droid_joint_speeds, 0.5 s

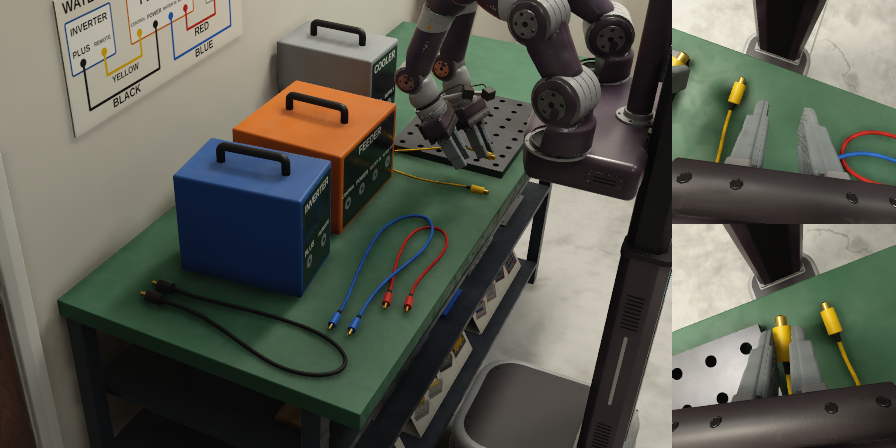R joints -18 48 12 111 25 40 6, 273 -57 960, -53 11 -84, 21 98 0, 16. L joints -15 31 34 96 16 52 10, 289 80 1003, -55 -8 -83, -15 99 0, 31. Torso joints 835. Base. Camera -233 1826 2019, 36 -75 -55, -90 -44 2

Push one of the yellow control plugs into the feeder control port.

[0.39, -0.17, 0.05, 0.19, -0.32, -0.05, -0.07, 1.00, -0.24, 0.35, -0.08, -0.35, 0.17, 0.05, 0.16, 0.67, 0.000, 0.000, 0.000, 0.000]
